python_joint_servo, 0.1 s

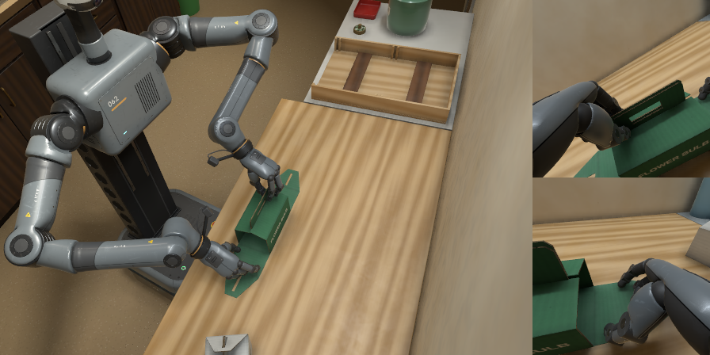R joints 22 64 -36 105 -133 41 -102, 564 -163 773, 14 56 -82, 93 -35 -7, 42, tips 17 8 122, 27 88 123, 6 44 75, -13 40 67. L joints 81 53 -97 124 28 -72 119, 544 6 864, 17 -16 -97, -98 -14 -15, 1, tips 17 -38 123, 24 -55 125, 6 -56 123, -13 -41 58. Torso joints 566. Base. Camera 1004 -581 1859, -39 50 -78, 85 52 -9
right.servo_j([0.390, 1.124, -0.630, 1.838, -2.316, 0.721, -1.787])
right.gripper.move(0.042)
right.move_thumb(0.017, 0.008, 0.122)
right.move_index(0.027, 0.088, 0.123)
right.move_middle(0.006, 0.044, 0.075)
right.move_ring(-0.013, 0.040, 0.067)
left.servo_j([1.414, 0.918, -1.684, 2.171, 0.486, -1.263, 2.072])
left.gripper.move(0.001)
left.move_thumb(0.017, -0.038, 0.123)
left.move_index(0.024, -0.055, 0.125)
left.move_middle(0.006, -0.056, 0.123)
left.move_ring(-0.013, -0.041, 0.058)
torso.move(0.566)
base.move(0.000, 0.000, 0.000)

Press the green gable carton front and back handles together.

right.servo_j([0.383, 1.109, -0.639, 1.828, -2.361, 0.715, -1.778])
right.gripper.move(0.027)
right.move_thumb(0.010, 0.014, 0.122)
right.move_index(0.027, 0.088, 0.122)
right.move_middle(0.006, 0.044, 0.076)
right.move_ring(-0.013, 0.041, 0.067)
left.servo_j([1.401, 0.926, -1.691, 2.167, 0.474, -1.249, 2.071])
left.gripper.move(0.000)
left.move_thumb(0.018, -0.041, 0.122)
left.move_index(0.024, -0.053, 0.124)
left.move_middle(0.006, -0.057, 0.124)
left.move_ring(-0.013, -0.042, 0.058)
